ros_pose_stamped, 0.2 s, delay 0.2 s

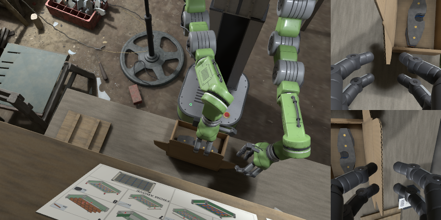R 681 20 316, 31 0 -95, 95 2 31, 22, tips 18 -19 146, 18 19 147, -18 19 147, -18 -19 147. L 670 181 223, 17 -46 -87, -99 -8 -15, 35, tips 18 26 146, 18 -25 146, -18 -25 146, -18 26 147. Base. Camera 1010 7 1400, -36 -13 -92, -31 95 -2
right_pose: {position: {x: 0.6813, y: 0.0197, z: 0.3165}, orientation: {x: 0.690, y: 0.706, z: 0.110, w: 0.111}}
right_gripper: {position: 0.0219}
right_thumb: {thumb_x: 0.0181, thumb_y: -0.0192, thumb_z: 0.1464}
right_index: {index_x: 0.0184, index_y: 0.0187, index_z: 0.1466}
right_middle: {middle_x: -0.0184, middle_y: 0.0190, middle_z: 0.1467}
right_ring: {ring_x: -0.0184, ring_y: -0.0185, ring_z: 0.1468}
left_pose: {position: {x: 0.6705, y: 0.1811, z: 0.2231}, orientation: {x: 0.699, y: -0.669, z: 0.229, w: 0.111}}
left_gripper: {position: 0.0350}
left_thumb: {thumb_x: 0.0184, thumb_y: 0.0258, thumb_z: 0.1464}
left_index: {index_x: 0.0184, index_y: -0.0252, index_z: 0.1461}
left_middle: {middle_x: -0.0184, middle_y: -0.0254, middle_z: 0.1465}
left_ring: {ring_x: -0.0184, ring_y: 0.0259, ring_z: 0.1466}
base: {forward: 0.0000, left: 0.0000, turn_left: 0.000}

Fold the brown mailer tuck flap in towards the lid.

right_pose: {position: {x: 0.6788, y: 0.0193, z: 0.3100}, orientation: {x: 0.690, y: 0.706, z: 0.110, w: 0.111}}
right_gripper: {position: 0.0163}
right_thumb: {thumb_x: 0.0181, thumb_y: -0.0142, thumb_z: 0.1464}
right_index: {index_x: 0.0184, index_y: 0.0137, index_z: 0.1466}
right_middle: {middle_x: -0.0184, middle_y: 0.0140, middle_z: 0.1467}
right_ring: {ring_x: -0.0184, ring_y: -0.0125, ring_z: 0.1468}
left_pose: {position: {x: 0.6698, y: 0.1811, z: 0.2234}, orientation: {x: 0.699, y: -0.669, z: 0.229, w: 0.111}}
left_gripper: {position: 0.0353}
left_thumb: {thumb_x: 0.0184, thumb_y: 0.0259, thumb_z: 0.1464}
left_index: {index_x: 0.0184, index_y: -0.0251, index_z: 0.1458}
left_middle: {middle_x: -0.0184, middle_y: -0.0256, middle_z: 0.1466}
left_ring: {ring_x: -0.0184, ring_y: 0.0260, ring_z: 0.1466}
base: {forward: 0.0001, left: 0.0000, turn_left: 0.000}
